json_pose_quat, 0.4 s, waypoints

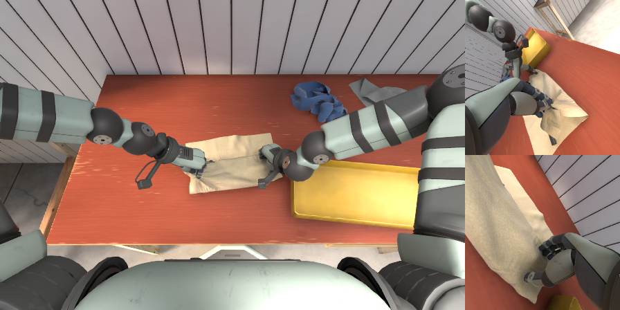R 424 -108 871, 0 1 -100, 95 31 0, 49, tips 12 8 104, 18 71 105, 3 69 106, -11 70 102. L 365 101 940, 0 0 -100, -8 100 0, 0, tips 13 -41 104, 20 -46 107, 3 -40 106, -11 -38 102. Base. Head 0 62. Camera 119 0 1515, 47 0 -88, 0 -100 0
{"right": {"position": [0.424, -0.108, 0.871], "rotation": [0.003, -0.586, -0.810, -0.002], "gripper": 0.049, "thumb": [0.012, 0.008, 0.104], "index": [0.018, 0.071, 0.105], "middle": [0.003, 0.069, 0.106], "ring": [-0.011, 0.070, 0.102]}, "left": {"position": [0.365, 0.101, 0.940], "rotation": [0.002, -0.040, 0.999, -0.001], "gripper": 0.000, "thumb": [0.013, -0.041, 0.104], "index": [0.020, -0.046, 0.107], "middle": [0.003, -0.040, 0.106], "ring": [-0.011, -0.038, 0.102]}, "base": [0.000, 0.000, 0.000], "head": [0.001, 1.082]}

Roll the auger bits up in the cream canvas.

{"right": {"position": [0.426, -0.109, 0.875], "rotation": [0.002, -0.586, -0.810, -0.002], "gripper": 0.050, "thumb": [0.012, 0.008, 0.105], "middle": [0.004, 0.072, 0.105]}, "left": {"thumb": [0.019, -0.078, 0.078], "index": [0.015, -0.016, 0.090], "middle": [0.005, -0.026, 0.098]}, "head": [0.004, 1.080]}
